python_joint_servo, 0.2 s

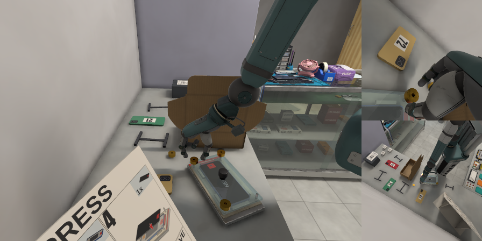R joints -40 36 125 -18 0, 426 331 65, 0 0 -100, 76 65 0, 22, tips 15 21 124, 15 73 126, 6 44 74. Torso joints 722. Base. Camera 78 664 452, 68 -55 -49, -62 -78 1
arm.servo_j([-0.704, 0.632, 2.185, -0.323, 0.000])
arm.gripper.move(0.022)
arm.move_thumb(0.015, 0.021, 0.124)
arm.move_index(0.015, 0.073, 0.126)
arm.move_middle(0.006, 0.044, 0.074)
torso.move(0.722)
base.move(0.000, 0.000, 0.000)

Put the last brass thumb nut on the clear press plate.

arm.servo_j([-0.704, 0.583, 2.193, -0.281, 0.000])
arm.gripper.move(0.023)
arm.move_thumb(0.016, 0.020, 0.124)
